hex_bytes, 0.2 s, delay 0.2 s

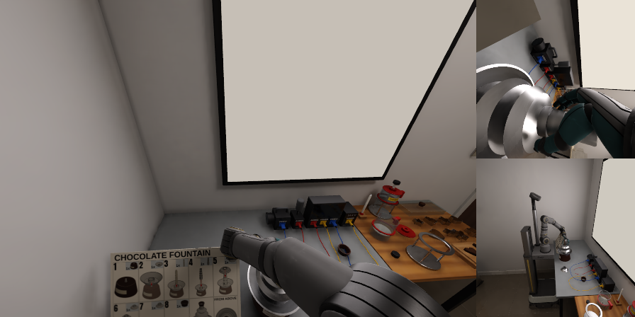R 135 549 302, 53 79 -31, 52 -1 85, 62, tips 13 2 104, 18 77 105, 4 77 105. Base. Camera 783, 0 47 88, 100 0 0

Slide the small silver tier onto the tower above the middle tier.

7F080F6FF8087FE80D3AF800800800800800800800800800800800800
